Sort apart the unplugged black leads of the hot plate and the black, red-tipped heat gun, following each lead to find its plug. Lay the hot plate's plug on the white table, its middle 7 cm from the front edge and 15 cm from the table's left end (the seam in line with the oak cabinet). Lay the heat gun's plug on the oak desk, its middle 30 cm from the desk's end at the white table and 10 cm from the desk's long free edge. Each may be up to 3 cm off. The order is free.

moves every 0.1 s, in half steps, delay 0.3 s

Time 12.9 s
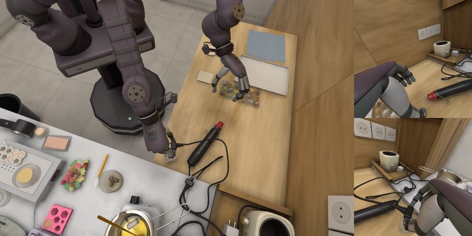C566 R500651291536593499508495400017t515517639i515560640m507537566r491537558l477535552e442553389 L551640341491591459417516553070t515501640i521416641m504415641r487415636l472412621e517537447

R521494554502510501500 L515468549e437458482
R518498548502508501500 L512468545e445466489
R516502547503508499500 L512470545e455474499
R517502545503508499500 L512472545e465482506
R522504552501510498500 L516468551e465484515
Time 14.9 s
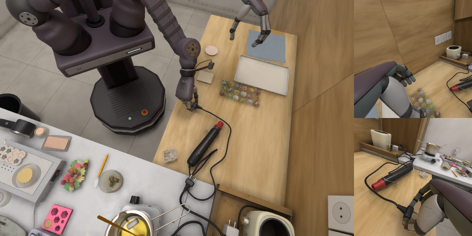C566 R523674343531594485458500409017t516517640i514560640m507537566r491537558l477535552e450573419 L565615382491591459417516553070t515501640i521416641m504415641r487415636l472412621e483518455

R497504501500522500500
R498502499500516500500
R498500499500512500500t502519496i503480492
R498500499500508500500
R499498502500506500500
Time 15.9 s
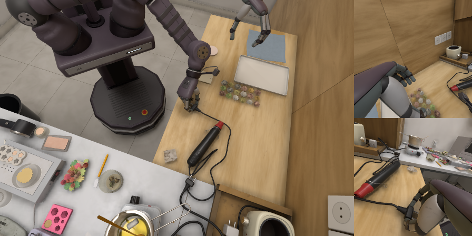C566 R523677342526594477434500425016t513517640i515560640m507537566r491537558l477535552e454580414 L565615382491591459417516553070t515501640i521416641m504415641r487415636l472412621e483518455

Rt500499500i500501500
Rt500497500i500503500
Rt500496500i500505500
Rt501487500i500516500m500499505r500498504l500498504
Ri500516500m500499507r500498506l501497506
Rt502493500m500499507r500498506l501497507
Rm500500508r500499507l500499506
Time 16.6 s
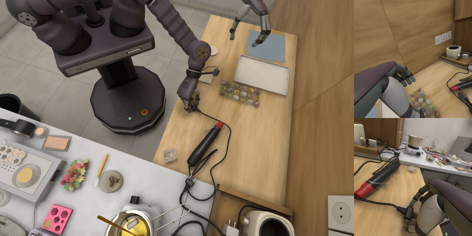C566 R523677342525594477434500425023t513513640i515565640m507537566r491536558l477535552e454581414 L565615382491591459417516553070t515501640i521416641m504415641r487415636l472412621e483518455

Rt501501500m500499507r500498506l500500504
Rr500498505l500500503
R495486502
R493468505m500500501
R487442502
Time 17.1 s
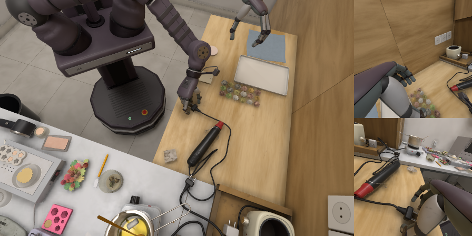C566 R523677342525594477434500425039t515504640i515579640m507536577r491533567l478532561e454580414 L565615382491591459417516553070t515501640i521416641m504415641r487415636l472412621e483518455

R484422501
R480416483497496505500
R478422465494488515500
R478436448491480525500
R480448440490474531500
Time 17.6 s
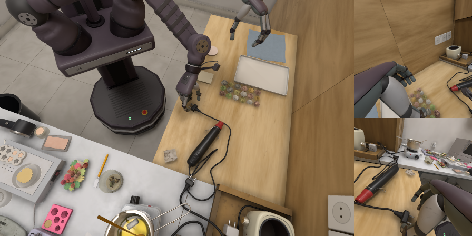C566 R522668343526594477434500425038t515504640i515580640m507535580r491532570l478532562e452575415 L565615382491591459417516553070t515501640i521416641m504415641r487415636l472412621e483518455

R480456431491472534500
R482462427491470534500
R481466424491470534500
R482470423488470535500
R480472419488470535500
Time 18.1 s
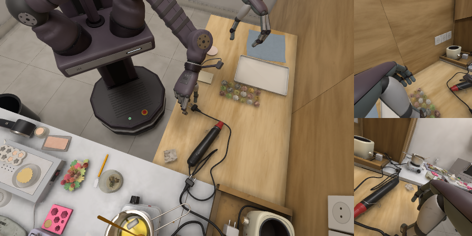C566 R517656331512596475447484417038t515504640i515580640m507535580r491532570l478532562e450569412 L565615382491591459417516553070t515501640i521416641m504415641r487415636l472412621e483518455

R480474419488470535500
R480476419488470535500
R480478419488468535500
R480482419488468535500
R478484418491470534500
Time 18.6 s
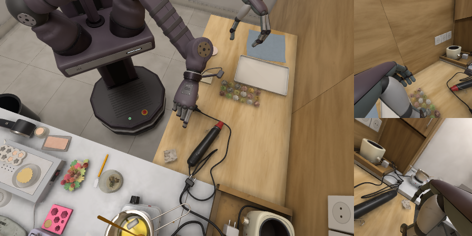C566 R513650315494595468472468410038t515504640i515580640m507535580r491532570l478532562e451569406 L565615382491591459417516553070t515501640i521416641m504415641r487415636l472412621e483518455

R479488421491470534500
R477490420489470533500
R477494420488468535500
R475496419488470535500
R475502419488470535500
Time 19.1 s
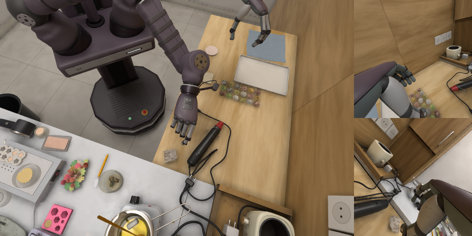C566 R508647297479589459501458409038t515504640i515580640m507535580r491532570l478532563e451570400 L565615382491591459417516553070t515501640i521416641m504415641r487415636l472412621e483518455

R475504419489470533500
R473508418489470533500
R472512420491468534500
R472514420491468534500
R470518421490470536500
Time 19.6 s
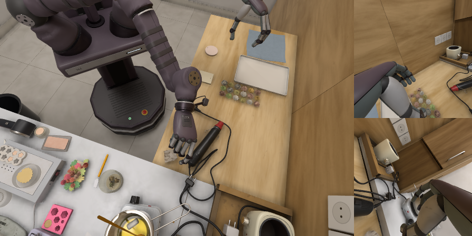C566 R504646280468578447531455416038t515504640i515580640m507535580r491532570l478532563e453575395 L565615382491591459417516553070t515501640i521416641m504415641r487415636l472412621e483518455

R470520421488470535500
R471522421489470533500
R471526426491472529500
R472528433492478523500
R476532447494486515500
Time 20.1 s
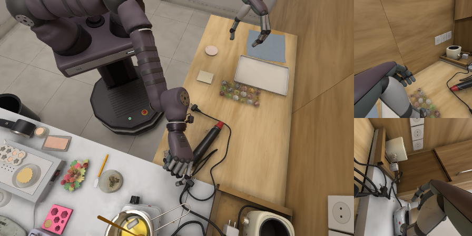C566 R498649263463565434558461429038t515504640i515580640m507535580r491532570l478532563e455584391 L565615382491591459417516553070t515501640i521416641m504415641r487415636l472412621e483518455

R483536459
R488534471499496502500
R489528478
R491518486
hold
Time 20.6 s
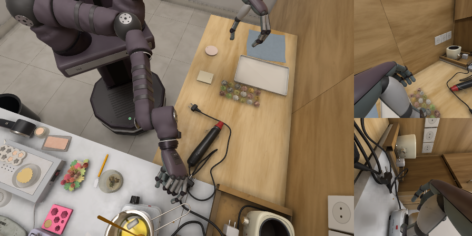C566 R494655251463558427571467438038t515504640i515580640m507535580r491532570l478532563e456610390 L565615382491591459417516553070t515501640i521416641m504415641r487415636l472412621e483518455

hold
hold
R497498501
hold
hold
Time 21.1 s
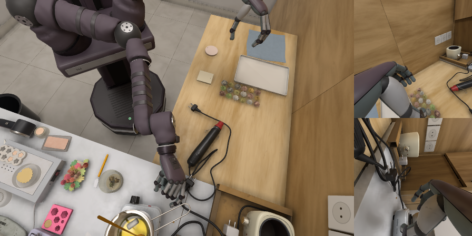C566 R493659248463558427572467438038t515504640i515580640m507535580r491532570l478532563e455617387 L565615382491591459417516553070t515501640i521416641m504415641r487415636l472412621e483518455

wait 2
R481510488502506501500e507438470
R489514487500508500500e502386445
R496518482500510500500e494382422
R507520486498510499500e484420424
R498522478500512500500e479464428
R488526476500512500500e480496435
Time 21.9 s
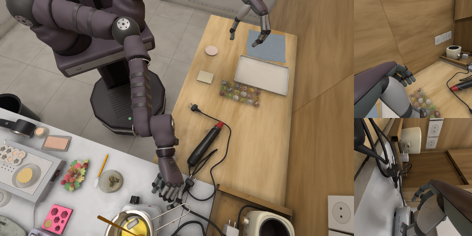C566 R491661246460558428569468436038t515504640i515580640m507535580r491532570l478532563e455611384 L565615382491591459417516553070t515501640i521416641m504415641r487415636l472412621e483518455

R478524477
R473522483
R464514495
R461508504
R459502514
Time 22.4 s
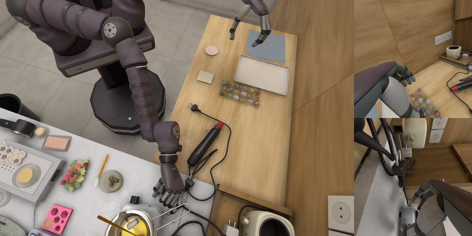C566 R490666241456557431565467431038t515504640i515580640m507535580r491532570l478532563e452601371 L565615382491591459417516553070t515501640i521416641m504415641r487415636l472412621e483518455

R458498516e512508541
R453496516500502500500e509494534
R449496516i499497500e508474520
R449498516i499497500e501454507
R450498517i499497500
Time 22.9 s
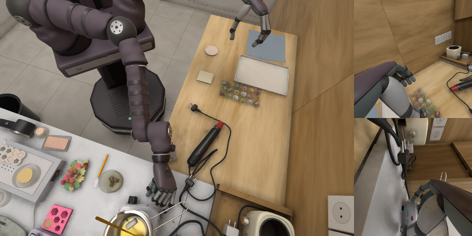C566 R483668243456557431565467432039t515504640i516582641m507535580r491532570l478532563e454605376 L565615382491591459417516553070t515501640i521416641m504415641r487415636l472412621e483518455

R456498515i499497500
R464498513i499497500
R472498510
R481496510
R498490517
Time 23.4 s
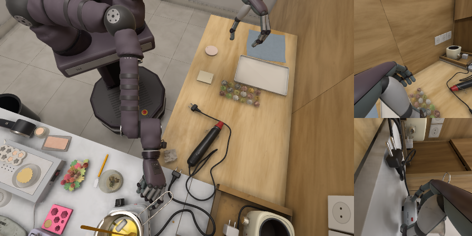C566 R474668246456557431565467431038t515504640i515580641m507535580r491532570l478532563e454597378 L565615382491591459417516553070t515501640i521416641m504415641r487415636l472412621e483518455

R515482528
R534476543504496502500e508488545
R547472557507490504500i500501500e505468541
R551472561514480507500e493428521
R550472563519472510500
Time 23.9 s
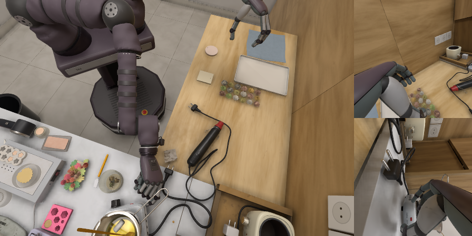C566 R473666249456557431565467431037t515504640i515578641m507535580r491532570l478532563e454593380 L565615382491591459417516553070t515501640i521416641m504415641r487415636l472412621e483518455

R551474561523468512500
R549476562524466515500
R551476561524464515500
R550474560523464512500e440398448
R545474556521468511500e439414445
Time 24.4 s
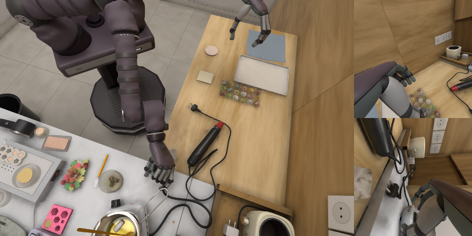C566 R484662261463562431577479440037t515504640i515579641m507535580r491532570l478532563e452578383 L565615382491591459417516553070t515501640i521416641m504415641r487415636l472412621e483518455

R538476547519472510500e445432450
R531480539516478508500e457452461
R525486529512482507500
R517490523512486504500
R512492515
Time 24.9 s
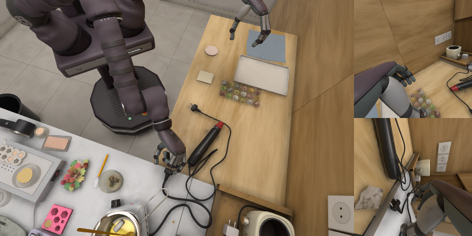C566 R494658272471568433589494455037t515504640i515579641m507535580r491532570l478532563e442559374 L565615382491591459417516553070t515501640i521416641m504415641r487415636l472412621e483518455

hold
R503496506502498501500
hold
hold
hold
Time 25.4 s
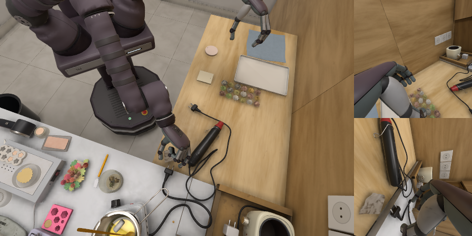C566 R498656277475572435593500464037t515504640i515579641m507535580r491532570l478532563e437554370 L565615382491591459417516553070t515501640i521416641m504415641r487415636l472412621e483518455

R495510497499500497500t500504500i500497500e492504480
R493524492498502495500t500505500i501494499e489510465
R490546481498504490500t500504500i500497500
R487560473495506488500t500505500i500494499m500500499l500500499
R487558473497504489500t500500499i500501501m500500501l499500500
R489548478t500503500i500495499m500500499r500500499l500500499
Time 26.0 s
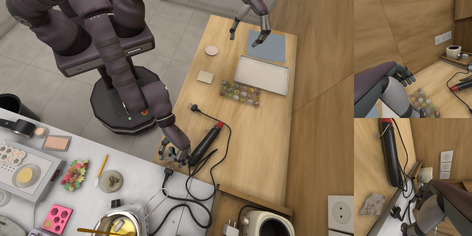C566 R498658276475572435593499464033t515507640i515576641m507535580r491532570l478532563e436554368 L565615382491591459417516553070t515501640i521416641m504415641r487415636l472412621e483518455

R492532485t500498500i500503500m500500501r500500501l500500501
R495524488
R496518491r500500501
R497512494
hold
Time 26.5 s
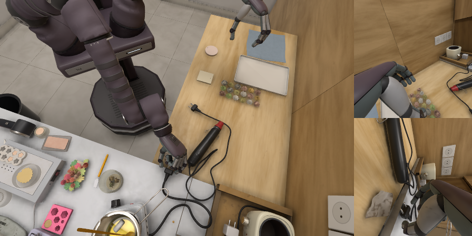C566 R496668271478572434592493462027t515511640i515571640m507535579r491532569l478532562e435561358 L565615382491591459417516553070t515501640i521416641m504415641r487415636l472412621e483518455

hold
hold
R497498501t500506500i500495501
Rt500512500i500489501
Ri500488500
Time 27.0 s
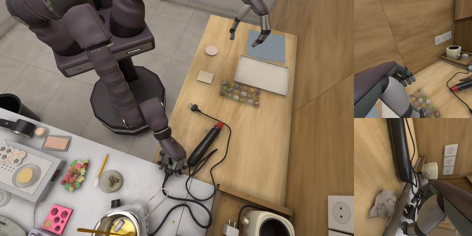C566 R496671270478572434592493462031t515509640i515575640m507535580r491532570l478532563e435563356 L565615382491591459417516553070t515501640i521416641m504415641r487415636l472412621e483518455

Rt500507500i500488500
Rt500497500i500498500
R497498501t500504499i501492497m500500498r500500498l500500499
Rt501513497i502486494m500500496r500500496l500500497
Rt502520496i502482493
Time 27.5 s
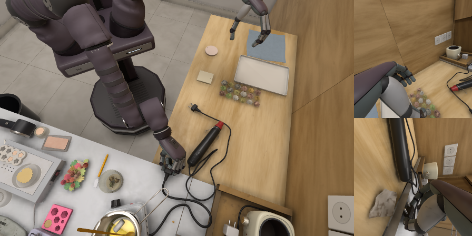C566 R496671270478572434592493462016t515518640i515564642m507535580r491532570l478532563e435563356 L565615382491591459417516553070t515501640i521416641m504415641r487415636l472412621e483518455

R497496501i502484494m500500496r500500496l500500497
R497490501500496500500t501521495i502481493m500500496r500501496l500501497
R496480500499492502500m500500496l500501497
R492470498499486502500m500500496r500501497l500501497
R484466496501480503500t501519496m500500496r500501497l500501497e441468453
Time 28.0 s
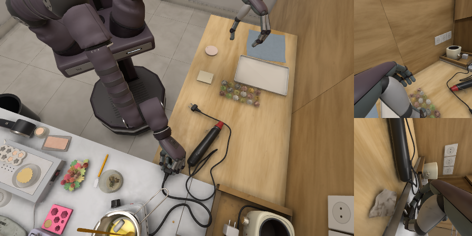C566 R496671270478572434592493462015t515518639i515562640m507535575r491532565l478532559e435563356 L565615382491591459417516553070t515501640i521416641m504415641r487415636l472412621e483518455

R472470492503476504500e413470425
R461482488503474504500t501520496m500501496r500501497l500501497e380486393
R456486486503472504500e349508370
R453488482501474503500e327536361
R452488479501474503500m500502499r500502498l499501499e318562370
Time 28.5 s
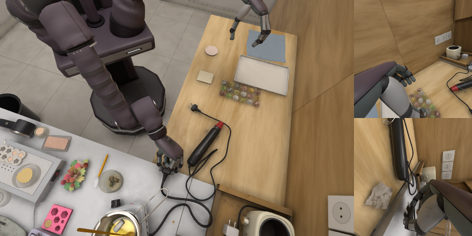C566 R494666269484572432596495473015t515519639i515562640m507535569r491534561l478534555e427558349 L565615382491591459417516553070t515501640i521416641m504415641r487415636l472412621e483518455

R450490476499474502500e317586385
R445496471499472502500e316610403
R443500470499472502500e332618424
R451510474499478502500e372602450
R465518481e418586470
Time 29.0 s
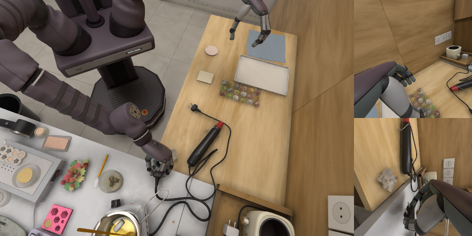C566 R485665266494572431600499491016t515519639i515562640m507538566r491536557l477535552e395565324 L565615382491591459417516553070t515501640i521416641m504415641r487415636l472412621e483518455

R480524491
R490524497
R496518500e488536493
R499514502e494530494
Re495518497
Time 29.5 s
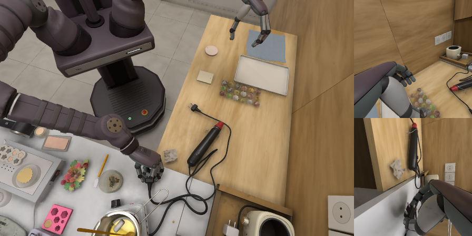C566 R478668262502572431600500503016t514519639i515562640m507538566r491536557l477535552e371583313 L565615382491591459417516553070t515501640i521416641m504415641r487415636l472412621e483518455

hold
hold
R497498501
hold
hold
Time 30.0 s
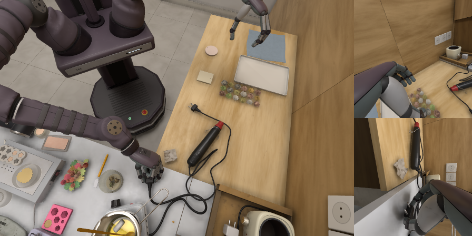C566 R478671262502572431600500503016t514519639i515562640m507538566r491536557l477535552e369588312 L565615382491591459417516553070t515501640i521416641m504415641r487415636l472412621e483518455

Rt501510498i501490497
Rt500499500i500499500
Rt500498500i500502500
Rt500496500i500504500
Rt501491500i500511500m500499503r500499503l500499502
Rt501488500i500516500m500499507r500497507l501498505
Rt501492500i500511500m500499507r500497509l501497507
Rt500498500i500504500m500500507r500497508l501498507
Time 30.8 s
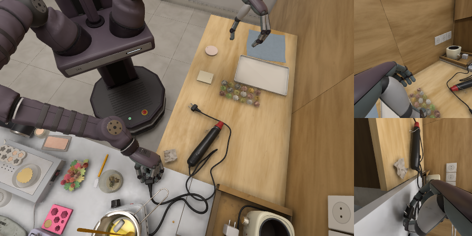C566 R478671261502572431600500502021t514515640i515565640m507538566r491536557l477535552e369588312 L565615382491591459417516553070t515501640i521416641m504415641r487415636l472412621e483518455

Rm500499506r500499505l500499505
Rm500498506r500500503
R500490504r500500502
R499478511l500500501
R497458523
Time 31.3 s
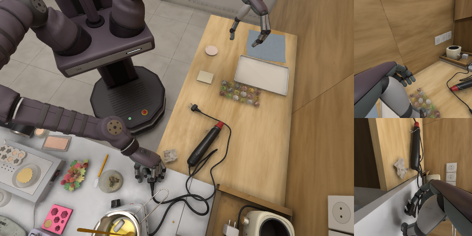C566 R478671262502572431600500502035t515506640i515578641m507536577r491532568l478532562e369588312 L565615382491591459417516553070t515501640i521416641m504415641r487415636l472412621e483518455

R495438536
R485420546
R468408560
R450404569
R433406575
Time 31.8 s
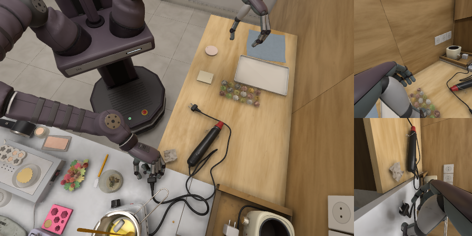C566 R478666264502572431600500503034t515507640i515578641m507535580r491532570l478532563e369584313 L565615382491591459417516553070t515501640i521416641m504415641r487415636l472412621e483518455

R423412577
R416416578e429400562
R419424572e432404568
R424432566e440412570
R436444557e451426567
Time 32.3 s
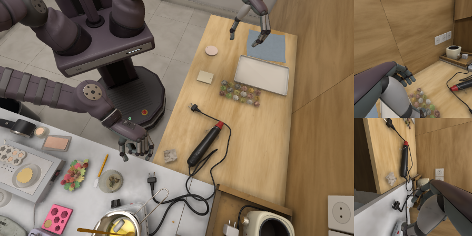C566 R466646279502572430600500503034t515507640i515578641m507535580r491532570l478532563e358565320 L565615382491591459417516553070t515501640i521416641m504415641r487415636l472412621e483518455

R449454545e462440559
R460466533e472454549
R472474523e480466537
R480484517e487478525
Re493488512
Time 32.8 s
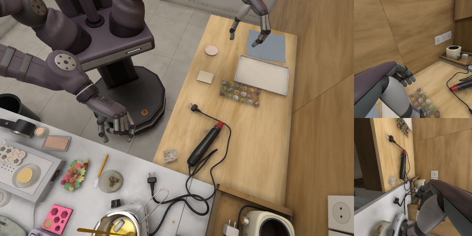C566 R453633291502572430600500503034t515507640i515578641m507535580r491532570l478532563e346548333 L565615382491591459417516553070t515501640i521416641m504415641r487415636l472412621e483518455

hold
hold
R499498502
hold
hold
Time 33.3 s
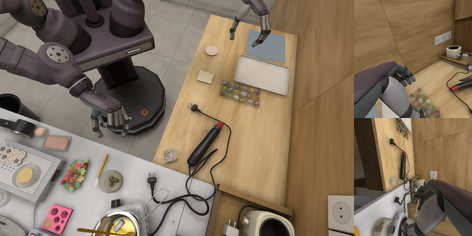C566 R450631293502572431600500502034t515507640i515578641m507535580r491532570l478532563e343544338 L565615382491591459417516553070t515501640i521416641m504415641r487415636l472412621e483518455

hold
hold
hold
hold
hold
